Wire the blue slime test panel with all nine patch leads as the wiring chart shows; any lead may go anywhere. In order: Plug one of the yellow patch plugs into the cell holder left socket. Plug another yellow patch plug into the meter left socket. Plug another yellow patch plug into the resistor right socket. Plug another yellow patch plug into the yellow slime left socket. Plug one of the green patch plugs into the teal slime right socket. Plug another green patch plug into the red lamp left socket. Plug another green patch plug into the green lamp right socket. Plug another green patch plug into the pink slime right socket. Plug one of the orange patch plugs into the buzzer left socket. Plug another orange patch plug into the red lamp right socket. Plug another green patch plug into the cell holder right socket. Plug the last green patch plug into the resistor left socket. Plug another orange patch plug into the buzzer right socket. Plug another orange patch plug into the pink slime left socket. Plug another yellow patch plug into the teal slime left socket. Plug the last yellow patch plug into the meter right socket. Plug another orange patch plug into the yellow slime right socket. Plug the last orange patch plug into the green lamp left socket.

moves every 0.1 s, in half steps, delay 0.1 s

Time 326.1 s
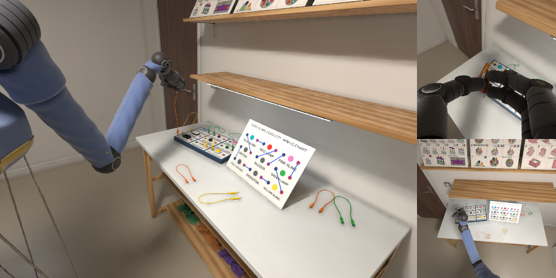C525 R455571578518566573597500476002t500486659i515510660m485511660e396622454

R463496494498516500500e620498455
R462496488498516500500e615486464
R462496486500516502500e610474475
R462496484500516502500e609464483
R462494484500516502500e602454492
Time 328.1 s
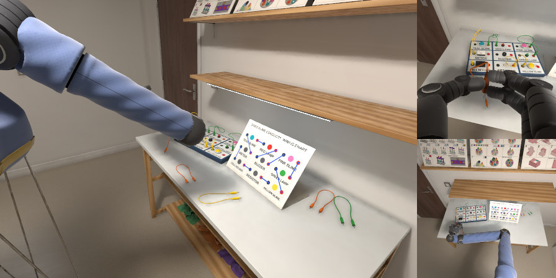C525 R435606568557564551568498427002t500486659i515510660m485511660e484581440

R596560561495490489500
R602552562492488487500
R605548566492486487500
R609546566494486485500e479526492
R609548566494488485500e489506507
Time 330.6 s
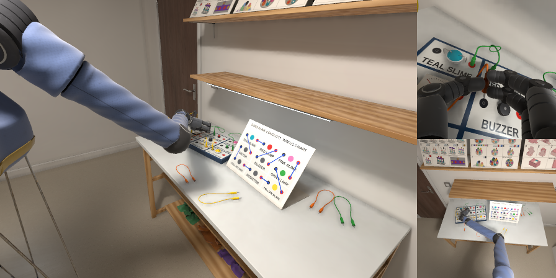C525 R501652612561559554578470445002t500486659i515510660m485511660e469592447

hold
hold
hold
hold
hold
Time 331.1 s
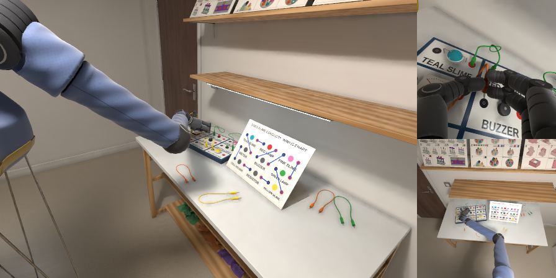C525 R501652612561559554578470445002t500486659i515510660m485511660e469592447

hold
hold
R498498498
R502506496
R505514495
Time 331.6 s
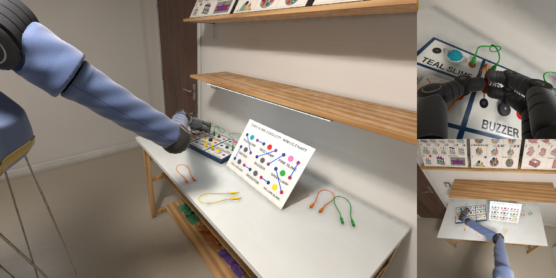C525 R501652612561559554578470445002t500486659i515510660m485511660e469592447

R507518493
R505518493e497500506
R501514494
R499508494
R497506492
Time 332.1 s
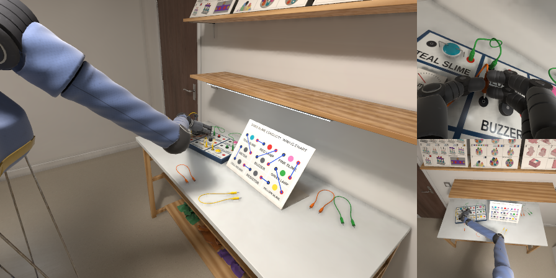C525 R503658611561559554578470445002t500486659i515510660m485511660e469593447

R497506490
R495506491
R495506489
R495502491
R497500490
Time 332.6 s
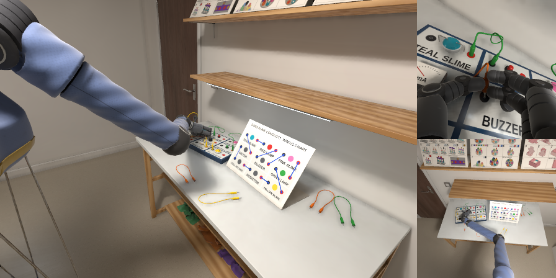C525 R502660609560559554578470445002t500486659i515510661m485511660e469593446

R495498491502500504500
R495496489507500507500
R492494485509500511500
R492492481508500513500
R489492479502500516500
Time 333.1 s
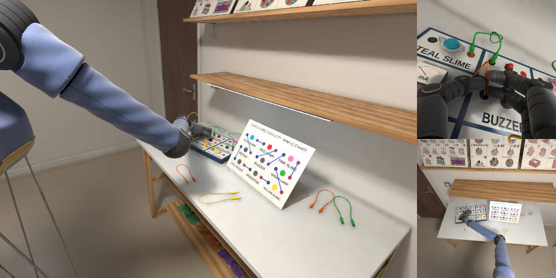C525 R502659608557560557580477444002t500486659i515510661m485511660e469596441

R491494479498502518500t500505496i500496497
R492498481492502521500t500506497i500495498m500497499e477520497
R494498483485504524500e465520514
R497496488477504529500e446520541
R501496494472504532500
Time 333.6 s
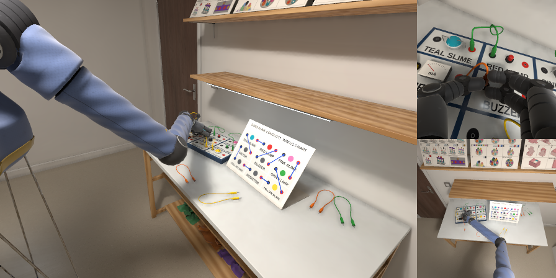C525 R499658604545573551581489443000t500486660i515510660m485507658e462602441

R502496498468504532500
R500498498466504532500
R500498498466502532500
R500500498469502530500
R498506498480502520500
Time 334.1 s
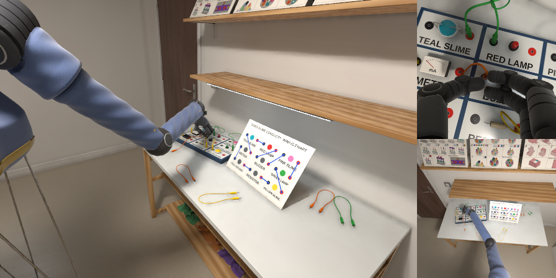C525 R500658603524592530582497443000t500486660i515510659m485507658e448599460

R498512496
R499514494496500500500t500504498i500497501m500501501
R501516494
R502516498
R502514502t500501499i500500503m500500499
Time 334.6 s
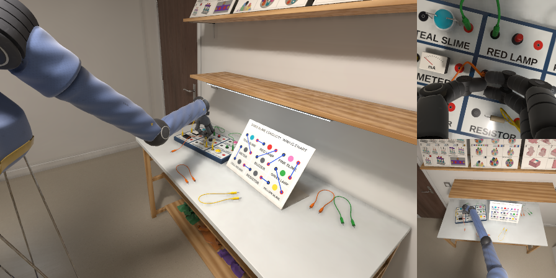C525 R500659602515596522582500443000t500490657i515505655m485507659e446595468

R500512504t500502499i500500504m500499499
R499512506
R497512506t500501500
R493512505t500500501i500500505m500500501
hold
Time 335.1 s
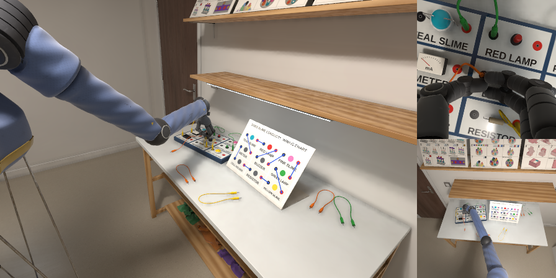C525 R500660602515596522582500443000t500491656i515506654m485507658e446594469

R494512503
R496514502
hold
Rt500501500i500499505m500499499
hold
